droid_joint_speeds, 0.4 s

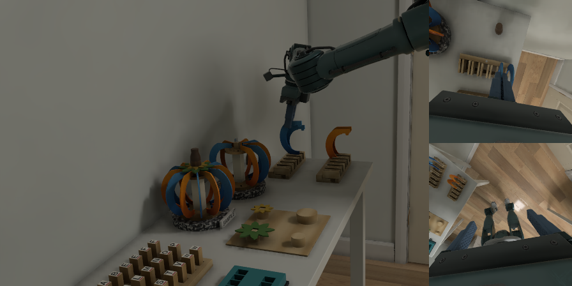R joints 113 29 -81 111 -64 100 -94, 346 -72 406, 0 0 -100, 0 -100 0, 110. L joints 63 36 -66 76 56 -88 72, 581 265 129, 18 13 -98, 60 -80 1, 2. Torso joints 465. Base. Camera -688 1134 518, 87 -42 -27, -46 -89 -8

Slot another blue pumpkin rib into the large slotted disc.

[0.00, 0.00, 0.00, 0.00, 0.00, 0.00, 0.00, 0.00, 0.31, 0.14, 0.11, 0.19, 0.23, -0.45, 0.21, 1.00, 0.000, 0.000, 0.000, 0.000]
